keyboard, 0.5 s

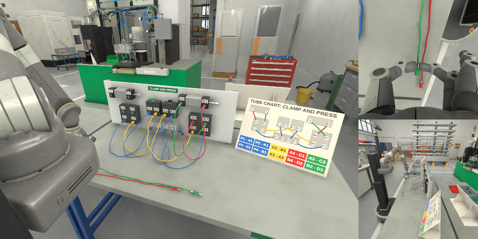R -484 571 676, -1 100 -3, -23 -3 -97, 3, tips 0 -15 158, 30 106 171, 0 11 160, -30 104 172. Base. Camera 1392, -1 45 89, 100 2 0

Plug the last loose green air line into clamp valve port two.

> d11 r30 w19 e4 x3 index 0 -5 2 middle 0 -1 -1 ring 0 -4 1
